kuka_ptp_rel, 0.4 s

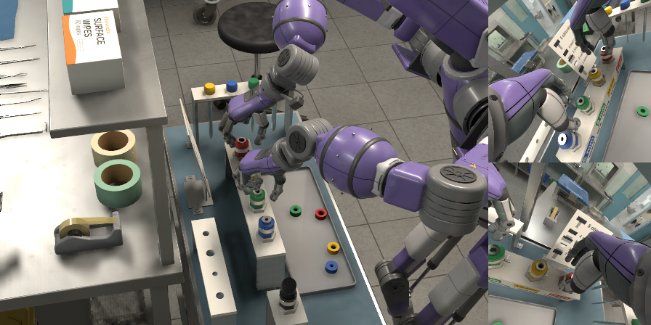R joints 141 29 -115 111 72 -73 96, 521 -71 185, 0 -1 -100, 98 -19 0, 40, tips 15 19 124, 24 74 125, 6 75 125, -10 40 66. L joints 136 46 -112 109 88 -47 28, 519 91 184, 0 1 -100, -78 62 1, 41, tips 15 -19 124, 23 -74 126, 6 -75 125, -10 -40 66. Torso joints 463. Base. Camera 773 1155 1268, -15 -72 -68, -98 19 1

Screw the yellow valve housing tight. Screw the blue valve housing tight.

R: PTP_REL {A1 -3.90, A2 8.22, A3 2.37, A4 -3.14, A5 10.74, A6 22.69, A7 -50.19}
L: PTP_REL {A1 2.22, A2 -6.21, A3 -1.44, A4 5.06, A5 -16.01, A6 -21.61, A7 51.81}
